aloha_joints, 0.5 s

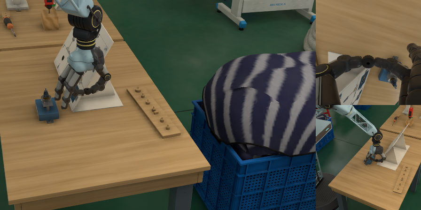R joints 24 48 37 107 -44 40 -147, 705 39 120, 1 1 -100, -100 -10 -1, 22, tips 0 -24 157, 30 95 177, 0 21 159, -30 94 176. Torso joints 561. Camera 251 -1349 952, 40 76 -51, 90 -43 6
[0.424, 0.841, 0.643, 1.861, -0.764, 0.691, -2.571, 0.14, 0.000, -0.024, 0.157, 0.030, 0.095, 0.177, 0.000, 0.021, 0.159, -0.030, 0.094, 0.176, 0.561]

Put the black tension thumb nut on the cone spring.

[0.298, 0.754, 0.624, 2.064, -0.810, 0.580, -2.393, 0.05, 0.000, -0.019, 0.155, 0.030, 0.094, 0.177, 0.000, 0.013, 0.155, -0.030, 0.094, 0.176, 0.561]
